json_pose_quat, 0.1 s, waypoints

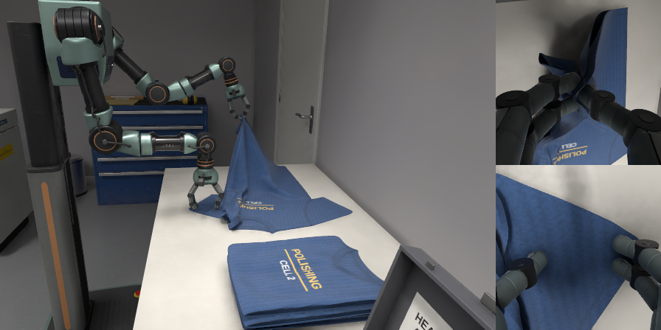R 427 -193 18, 0 0 -100, -95 31 0, 59, tips 0 -38 146, 12 39 147, -12 38 147. L 651 176 273, 29 -3 -96, 92 -27 29, 0, tips 0 8 146, 12 -6 146, -12 -5 147. Base. Camera 252 -1380 559, 25 92 -31, 97 -26 2
{"right": {"position": [0.427, -0.193, 0.018], "rotation": [0.000, 0.589, -0.808, -0.001], "gripper": 0.059, "thumb": [0.000, -0.038, 0.146], "index": [0.012, 0.039, 0.147], "middle": [-0.012, 0.038, 0.147]}, "left": {"position": [0.651, 0.176, 0.273], "rotation": [0.102, 0.791, 0.594, 0.110], "gripper": 0.000, "thumb": [0.000, 0.008, 0.146], "index": [0.012, -0.006, 0.146], "middle": [-0.012, -0.005, 0.147]}, "base": [0.000, 0.000, 0.000]}

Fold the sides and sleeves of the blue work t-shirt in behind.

{"right": {"position": [0.427, -0.194, 0.015], "rotation": [-0.002, 0.589, -0.808, 0.003], "gripper": 0.042, "thumb": [0.000, -0.027, 0.146], "index": [0.012, 0.031, 0.146], "middle": [-0.012, 0.031, 0.146]}, "left": {"position": [0.651, 0.175, 0.273], "rotation": [0.101, 0.791, 0.594, 0.108], "thumb": [0.000, -0.020, 0.128], "index": [0.012, 0.015, 0.135], "middle": [-0.012, 0.017, 0.134]}}
